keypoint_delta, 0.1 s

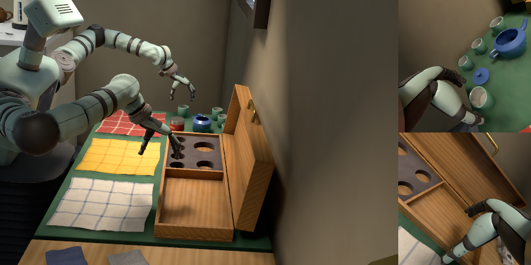R -70 548 1104, 0 100 0, 100 0 1, 81, tips 13 -10 103, 18 89 104, 3 90 105. L -27 617 1778, 0 100 0, -99 0 -14, 70, tips 13 2 104, 18 -80 105, 4 -81 105. Base. Camera 1483, 3 40 92, 100 -8 0

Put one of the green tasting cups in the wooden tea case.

R500500500500500500500500500 L504522497503500502495500498t500500499i500500500m500499500 B500500500
